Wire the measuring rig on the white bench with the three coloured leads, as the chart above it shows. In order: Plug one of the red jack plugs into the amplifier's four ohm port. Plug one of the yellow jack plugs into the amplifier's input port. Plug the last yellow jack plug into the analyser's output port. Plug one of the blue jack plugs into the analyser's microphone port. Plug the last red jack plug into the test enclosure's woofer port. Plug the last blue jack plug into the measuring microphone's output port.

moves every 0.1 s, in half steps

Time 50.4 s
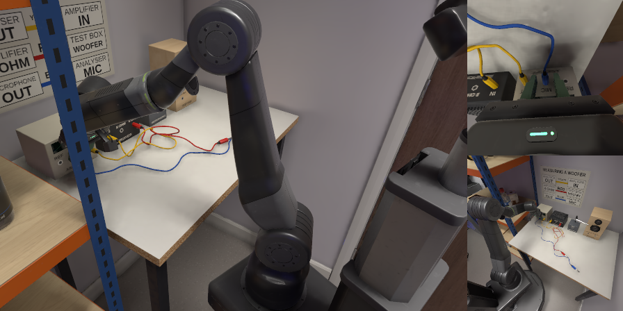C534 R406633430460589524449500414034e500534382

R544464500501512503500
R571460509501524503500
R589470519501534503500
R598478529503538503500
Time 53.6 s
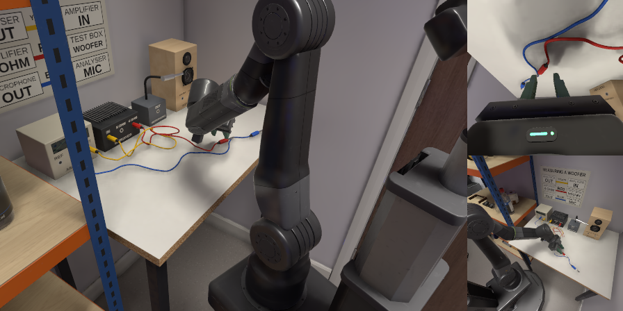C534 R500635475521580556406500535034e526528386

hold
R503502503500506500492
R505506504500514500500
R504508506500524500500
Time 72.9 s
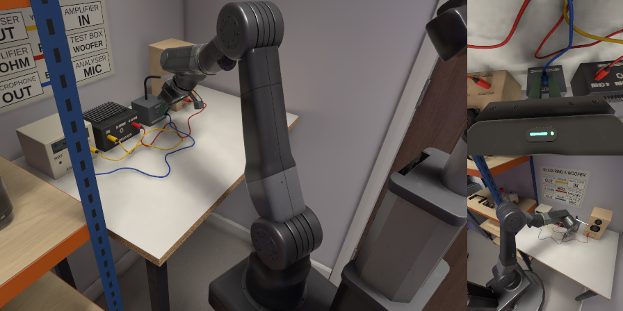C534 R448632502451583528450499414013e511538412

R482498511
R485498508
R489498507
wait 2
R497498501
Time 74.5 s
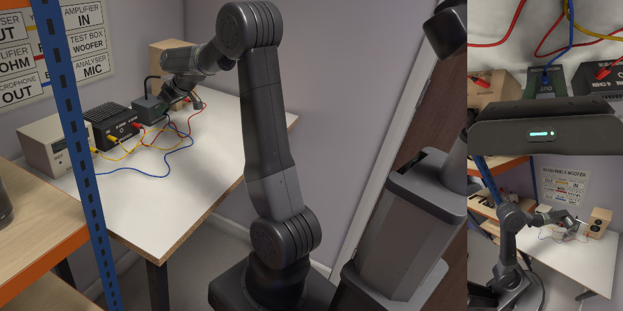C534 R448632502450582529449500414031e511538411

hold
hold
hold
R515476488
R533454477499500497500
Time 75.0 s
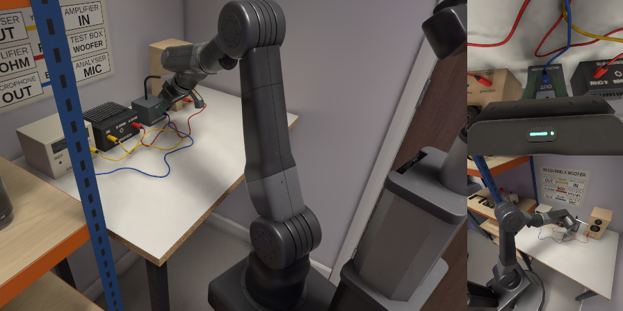C534 R449631501450582529449500414031e512537410

R553434467497500495500
R563428462496500492500
R569426458496500492500
R567430457494500492500
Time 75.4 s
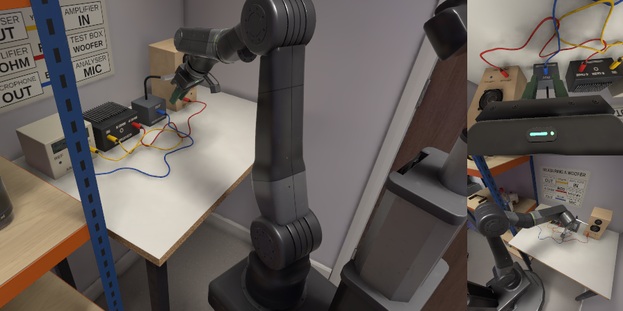C534 R463614493454585527449500414031e522531398

R554444465
R537462477497500497500
R521482488
R508492496
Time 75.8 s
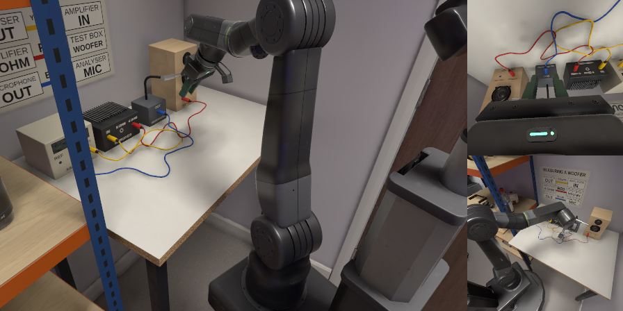C534 R471607489456586525449499414031e528528391

hold
hold
hold
hold
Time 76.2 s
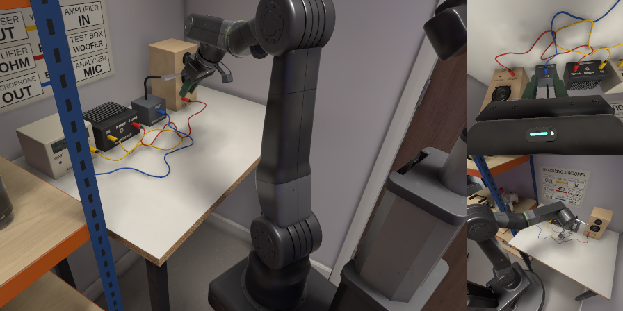C534 R470607489456586525449499414031e528528391

hold
hold
hold
hold
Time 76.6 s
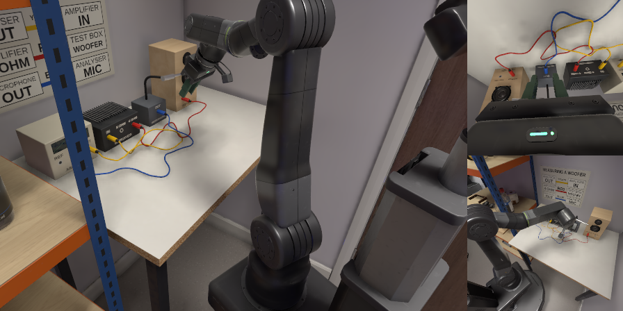C534 R470607489456586525449499414031e528528391

done
